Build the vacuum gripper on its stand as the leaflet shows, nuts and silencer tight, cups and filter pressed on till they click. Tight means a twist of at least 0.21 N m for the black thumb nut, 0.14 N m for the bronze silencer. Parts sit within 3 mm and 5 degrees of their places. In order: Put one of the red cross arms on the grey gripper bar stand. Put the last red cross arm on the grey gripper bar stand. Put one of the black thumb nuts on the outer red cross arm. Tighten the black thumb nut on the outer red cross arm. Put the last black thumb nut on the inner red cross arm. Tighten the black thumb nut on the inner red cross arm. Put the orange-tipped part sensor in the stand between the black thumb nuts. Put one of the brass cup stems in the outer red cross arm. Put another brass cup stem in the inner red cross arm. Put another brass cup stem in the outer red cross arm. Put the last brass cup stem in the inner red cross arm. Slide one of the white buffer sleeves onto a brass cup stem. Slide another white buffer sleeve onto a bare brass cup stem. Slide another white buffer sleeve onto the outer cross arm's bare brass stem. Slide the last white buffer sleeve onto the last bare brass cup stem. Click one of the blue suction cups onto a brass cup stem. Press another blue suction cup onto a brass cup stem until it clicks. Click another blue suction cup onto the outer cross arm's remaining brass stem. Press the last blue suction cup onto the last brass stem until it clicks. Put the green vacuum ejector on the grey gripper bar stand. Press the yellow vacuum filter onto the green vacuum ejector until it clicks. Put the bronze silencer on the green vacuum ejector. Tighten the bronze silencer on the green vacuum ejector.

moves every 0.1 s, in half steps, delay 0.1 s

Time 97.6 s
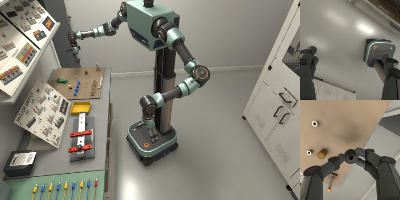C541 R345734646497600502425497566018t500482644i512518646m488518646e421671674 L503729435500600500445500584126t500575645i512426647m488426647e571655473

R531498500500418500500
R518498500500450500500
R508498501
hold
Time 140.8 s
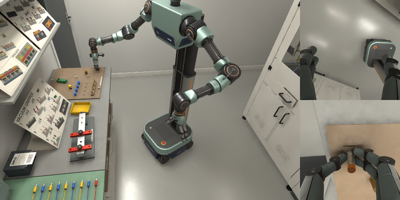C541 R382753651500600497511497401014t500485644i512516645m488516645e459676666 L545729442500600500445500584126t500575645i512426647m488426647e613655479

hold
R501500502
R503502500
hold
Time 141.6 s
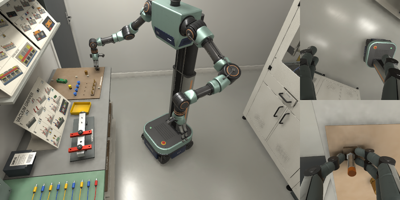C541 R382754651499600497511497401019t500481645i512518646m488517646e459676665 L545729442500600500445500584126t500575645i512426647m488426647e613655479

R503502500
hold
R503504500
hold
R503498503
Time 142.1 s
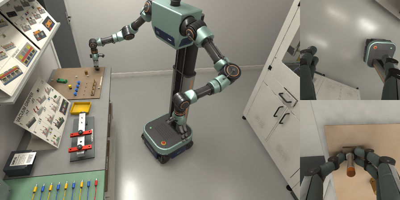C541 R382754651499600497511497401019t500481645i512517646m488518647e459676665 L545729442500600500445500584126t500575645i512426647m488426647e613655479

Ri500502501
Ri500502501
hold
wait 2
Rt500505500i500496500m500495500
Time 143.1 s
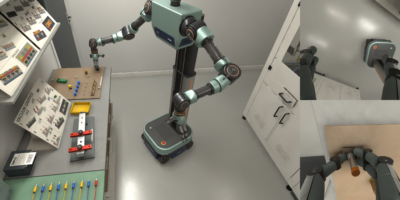C541 R382754651499600497511497401014t500485646i512514647m488517647e459676665 L545729442500600500445500584126t500575645i512426647m488426647e613655479

Rt500504499i500498499m500495499
Rt500508497i500497498m500493498
Rt500510497i500495498m500491498
Rt500507497m500494498
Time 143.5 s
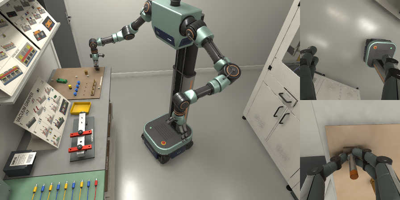C541 R382754651500600497511497401009t500487645i512513646m488514646e459676665 L545729442500600500445500584126t500575645i512426647m488426647e613655479

Rt500504499i500497499m500495499
hold
hold
Rt500505498
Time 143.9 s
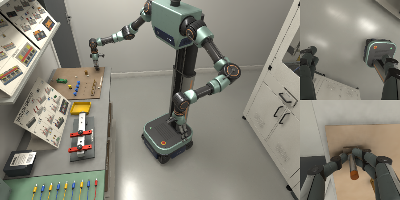C541 R382754651499600497511497401010t500486645i512512646m488514646e459676665 L545729442500600500445500584126t500575645i512426647m488426647e613655479

hold
hold
R501470502500486500500
R501438502500470500500
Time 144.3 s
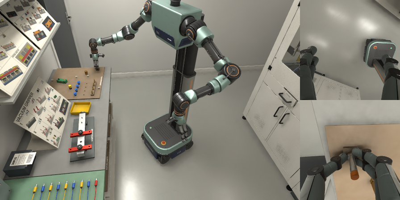C541 R382750651500600497518497402010t500486645i512512646m488514647e459676666 L545729442500600500445500584126t500575645i512426647m488426647e613655479

R501414502500446500500
R500408500499428498500i500496499m500495498
R488422492499428498500t500506498m500494498
R479442484499438498500t500507497i500495498m500493497
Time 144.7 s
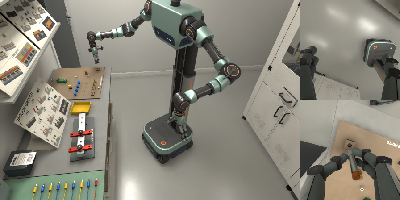C541 R381734650501600497557497418008t500487645i512512646m488513646e457672672 L545729442500600500445500584126t500575645i512426647m488426647e613655479

R485472486500464500500m500495498
R495488494500486500500t500504499i500497499m500497499
Ri500498499
hold
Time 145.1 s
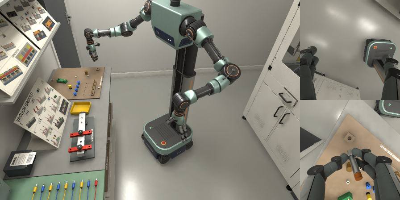C541 R379731648502600497570497428008t500487645i512512646m488513646e455671669 L544729441500600500445500584126t500575645i512426647m488426647e613655479

Rt500505498i500497499m500496499
hold
B501501503
B505503510
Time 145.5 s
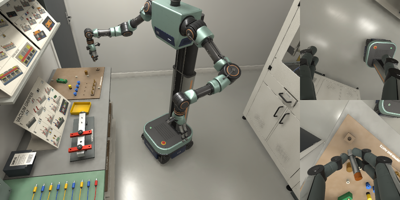C541 R379731648502600497570497428008t500487645i512512646m488513646e455671669 L545729442500600500445500584126t500575645i512426647m488426647e613655479

B510506520
R500498497 B515510532
B520514543
B524517552
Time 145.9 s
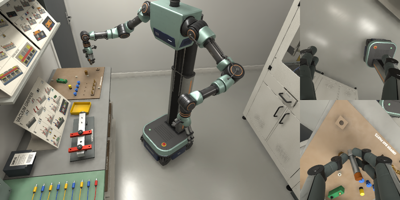C541 R371731621502600497577496436008t500487645i512512646m488513646e446671653 L559729434500600500437500577126t500575645i512426647m488426647e621655478

B527520560
B530523568
B533525573
B534525576
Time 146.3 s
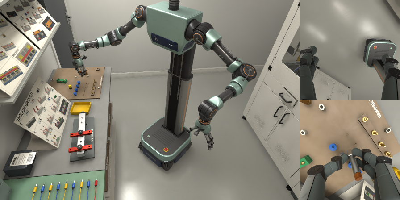C541 R365731574503600498587496451008t500487645i512512646m488513646e433671616 L583729423500600500424500565126t500575645i512426647m488426647e638655478

Rm500495498 B535526579
B536527581
B535527580
B534526577
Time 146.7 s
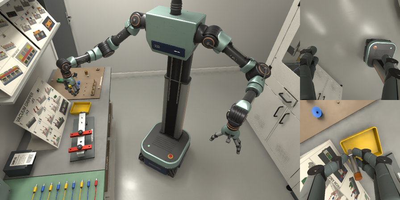C541 R372731504503600499597497476008t500487645i512512646m488513646e426671568 L622729416500600500409500542126t500575645i512426647m488426647e659654483

B533525574
B530523567
B527520560
B524517553
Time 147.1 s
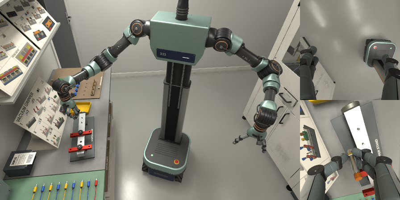C541 R390731455503600500600497495008t500487645i512512646m488513646e430671527 L653729418500600500403500524126t500575645i512426647m488426647e675654491

B520514543
B515511533
B511507524
B505503513
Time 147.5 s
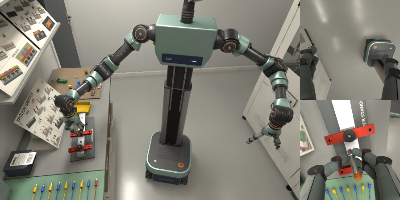C541 R401731435503600500600497504008t500487645i512512646m488513646e436671506 L665729420500600500401500515126t500575645i512426647m488426647e683654497

hold
hold
hold
hold
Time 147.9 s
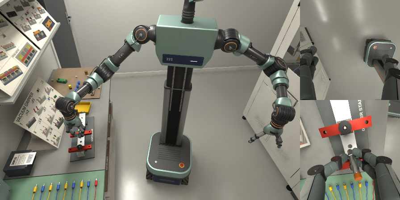C541 R401731434503600500600497504008t500487645i512512646m488513646e436671505 L666729421500600500401500515126t500575645i512426647m488426647e683654497

hold
hold
hold
hold
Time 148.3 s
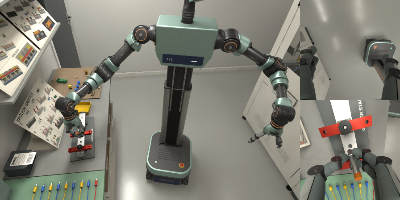C541 R401731434503600500600497504008t500487645i512512646m488513646e436671505 L666729421500600500401500515126t500575645i512426647m488426647e683655497

hold
R500500503499500498500
R500512503493500495500
R500526503488500492500
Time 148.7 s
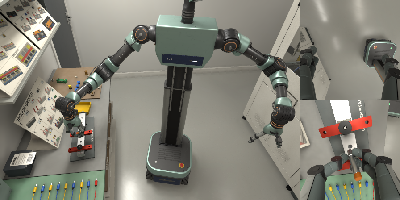C541 R401732434505600498600495505008t500487645i512512646m488513646e436671506 L666729421500600500401500515126t500575645i512426647m488426647e683655497

R500534506484500490500
R498532504485500492500
R498518504
R501506502
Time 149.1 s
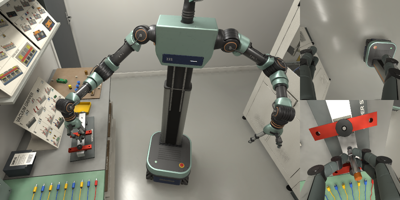C541 R401738434510599489599490505008t500487645i512512646m488513646e435671509 L666729421500600500401500515126t500575645i512426647m488426647e683655497

Ri500498500m500494498
hold
hold
hold
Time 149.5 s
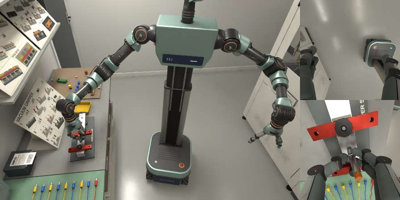C541 R401739434510599489599490505008t500487645i512512646m488513646e435671509 L666729421500600500401500515126t500575645i512426647m488426647e683655497

R498498507488500489500
R495498510479500481500
R494498508484500487500
hold
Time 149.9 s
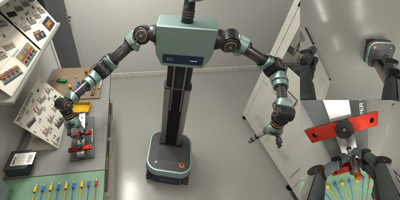C541 R401739435518596480598483507008t500487645i512512646m488513646e433669512 L666729421500600500401500515126t500575645i512426647m488426647e683655497

R501498502499500498500
hold
hold
hold
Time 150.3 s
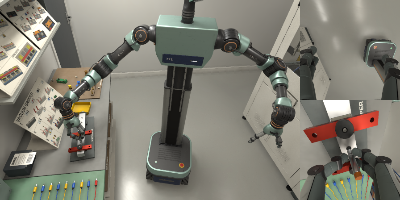C541 R401738434519596479598482507008t500487645i512512646m488513646e433669512 L666729421500600500401500515126t500575645i512426647m488426647e683655497

R498502504
R498506504
R500508503499500498500
R501508502
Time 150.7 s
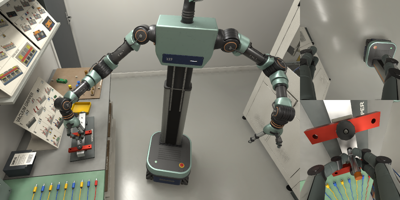C541 R400740435520596479598481507008t500487645i512512646m488513646e433670512 L666729421500600500401500515126t500575645i512426647m488426647e683655497

R501506502499500498500
R501504502
R501502502
R500502503
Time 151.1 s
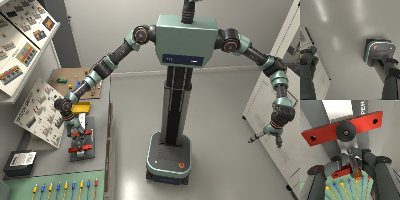C541 R401741435520596479598481507008t500487645i512512646m488513646e434670511 L666729421500600500401500515126t500575645i512426647m488426647e683655497

R500506503
R501508502
R501508502
R501508502
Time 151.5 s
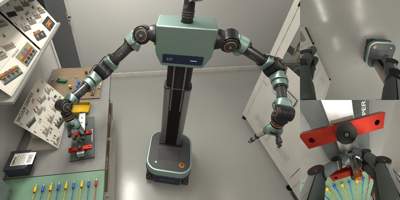C541 R401743435520596479598481507008t500488645i512512646m488513646e434671511 L666729421500600500401500515126t500575645i512426647m488426647e683655497

hold
R501496502i500496499m500493498
hold
hold
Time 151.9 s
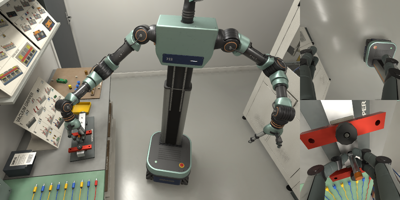C541 R401743435520596479598481507007t500487645i512512646m488512646e434671511 L666729421500600500401500515126t500575645i512426647m488426647e683655497

Rt500505498m500494497
R500498503
hold
Rt500503499i500499499m500497499
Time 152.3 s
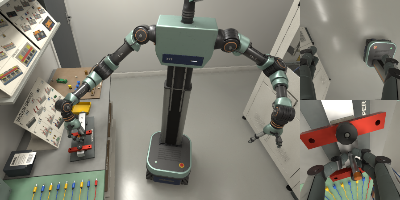C541 R401743435520596479598481507007t500487645i512511646m488512646e434671511 L666729421500600500401500515126t500575645i512426647m488426647e683655497

Rt500501500i500501500m500500501
Rt500498500i500502500m500502500
Rt500497500i500503500m500503500
Rt500495500i500504500m500504500
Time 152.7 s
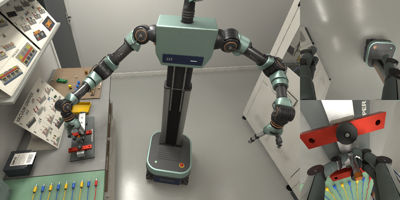C541 R401743435520596479598481507011t500486645i512513646m488514646e434670511 L666729421500600500401500515126t500575645i512426647m488426647e683655497

Rt500492500i500508500m500507500
Rt500491500
Rt500491501i500505500m500504500
Rt500497500
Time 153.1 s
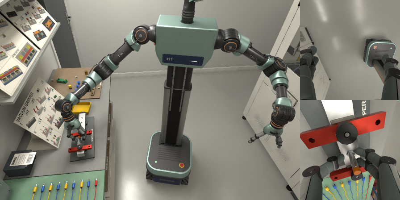C541 R400743435520596479598481507026t500477645i512520646m488521647e434670511 L666729421500600500401500515126t500575645i512426647m488426647e683655497

hold
R501484502t500502500
R501460502
R498440504504500502500t500501500i500499500m500499500
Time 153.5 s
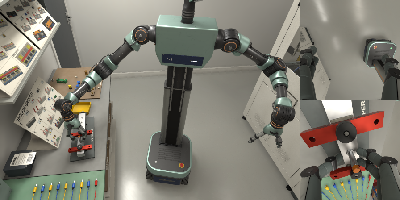C541 R401739434520596478598481507026t500477645i512521647m488521647e433669512 L666729421500600500401500515126t500575645i512426647m488426647e683655497

R497430508510498505500t500504499i500496499m500496499
R490440519515498511500t500501500i500499500m500499500
R481468533520498514500m500501500
R476488539523496517500
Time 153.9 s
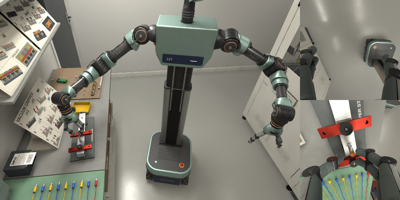C541 R398729438513598489599488506023t500479645i512519646m488519646e430666514 L666729421500600500401500515126t500575645i512426647m488426647e683655497

R474496538521496516500
R481498530516498513500i500501500
R492498515508498506500
hold
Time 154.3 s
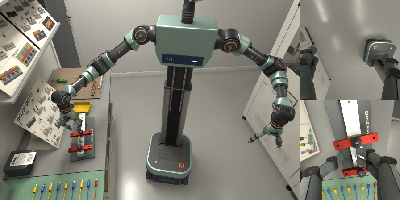C541 R394728444504600500600496508024t500479645i512520646m488521646e430666514 L666729421500600500401500515126t500575645i512426647m488426647e683655497

R500498503
hold
B499500497
B495502487
B489504472
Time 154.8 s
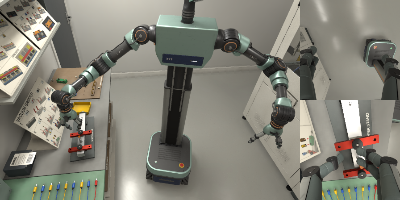C541 R393728447504600500600496506024t500479645i512520646m488521646e430666516 L664729419500600500401500516126t500575645i512426647m488426647e683655496

B484506458
B480507446
B476509436
B473510429
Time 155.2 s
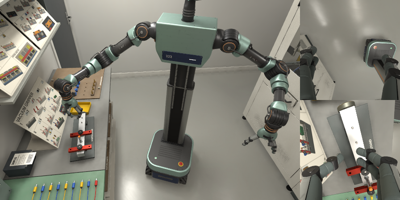C541 R385728487504600500599496488024t500479645i512520646m488521646e433665544 L648729411500600500406500534126t500575645i512426647m488426647e680654484

B473510428
B473510426
B474510430
B476509436
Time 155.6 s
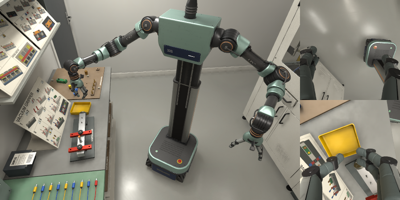C541 R385728529504600499595496470024t500479645i512520646m488521646e445666580 L628729405500600500414500551126t500575645i512426647m488426647e673655469

B480507446
B485506458
B490504471
B494502484
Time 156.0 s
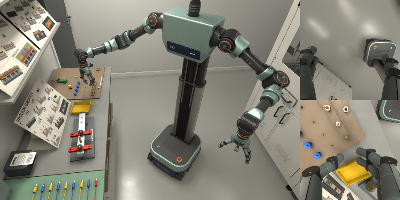C541 R390728560504600498590496457024t500479645i512520646m488521646e456666600 L614729403500600500422500562126t500575645i512426647m488426647e667655461

R500500497
hold
hold
hold
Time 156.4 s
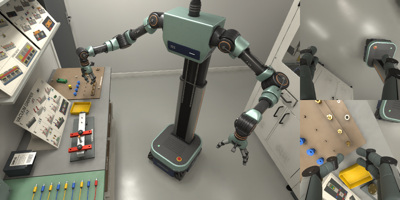C541 R390728560504600498590496457024t500479645i512520646m488521646e456666602 L614729403500600500422500562126t500575645i512426647m488426647e667655460

hold
R501528502500498500500
R498560501500496500500
R497576500500496500500
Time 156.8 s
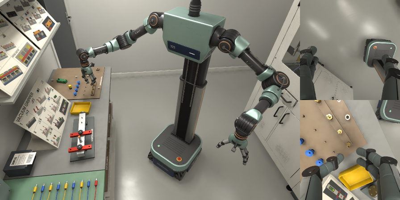C541 R390737560504600498591495458024t500479645i512520646m488521646e457668599 L614729403500600500422500562126t500575645i512426647m488426647e667655460

R496570501
R500542503500498503500
R503512503
R503498503
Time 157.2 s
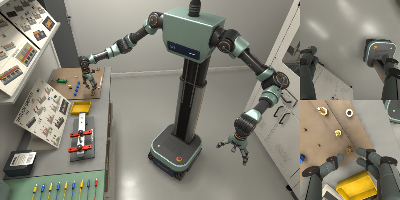C541 R389745560503600498591496459024t500479645i512520646m488521646e458671594 L614729403500600500422500562126t500575645i512426647m488426647e667655460

R503496503500500500500
R501498502
hold
R500502500
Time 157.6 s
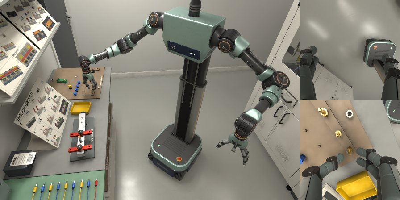C541 R389745560503600498591496459024t500479645i512520646m488521646e458671594 L614729403500600500422500562126t500575645i512426647m488426647e667655460

R500514500
R500528500
R500536500
R500536500t500503500i500496500m500496500
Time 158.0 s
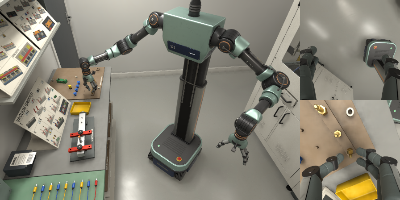C541 R389750559504600498591496460024t500479645i512520646m488521646e458672590 L614729403500600500422500562126t500575645i512426647m488426647e667655460

R500526500t500504500m500495500
R501514502t500504500i500495500
Rt500504500i500495500m500495500
Rt500504500i500495500m500495500
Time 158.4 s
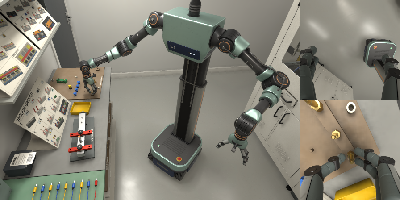C541 R389754559504600498591496460016t500483645i512516646m488516646e458673588 L614729403500600500422500562126t500575645i512426647m488426647e667655460

R501498502t500504500i500495500m500495500
Rt500504500i500495500m500495500
Rt500504500i500495500m500495500
Rt500499500i500501500m500495500
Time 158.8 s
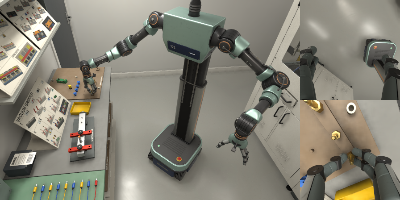C541 R389754559503600498591496459007t500486646i512512647m488511647e458672588 L614729403500600500422500562126t500575645i512426647m488426647e667655460

Rt500501500i500499500m500499500
Rt500505498i500496498m500498498
R501496502500498500500t500509497i500493498m500497498
R501472502500486500500m500496498
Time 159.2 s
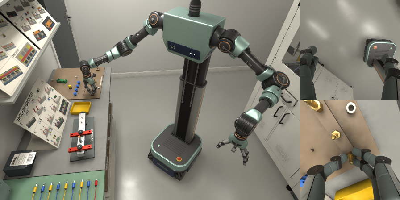C541 R389754559503600498592496460006t500487646i512512647m488510646e458672588 L614729403500600500422500562126t500575645i512426647m488426647e667655460

R501446502500470500500t500507497i500494498
R500428503500446500500i500493497
R503420503499424498500
R501418502499412498500t500507497i500492497m500495498
